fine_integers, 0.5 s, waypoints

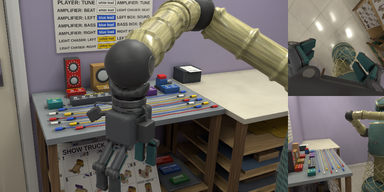R 437 316 143, 0 0 -100, 0 -100 0, 112. Base. Camera 131 739 503, 51 -79 -34, -83 -55 3
43680,31602,14271,-31412,18,-4,11193,0,0,0

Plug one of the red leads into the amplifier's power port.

55367,33658,11443,-28172,7227,-1552,11194,-3,0,1
